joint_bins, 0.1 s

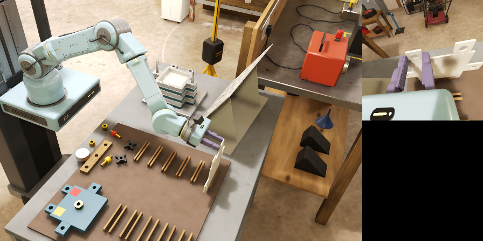R joints -4 56 -20 84 152 46 15, 841 -81 150, 98 0 -21, 0 -100 0, 26. Torso joints 540. Base. Camera 1027 -869 962, -28 69 -66, 91 40 4

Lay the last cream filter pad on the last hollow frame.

129 123 130 128 123 124 131 0 128 128 128 128
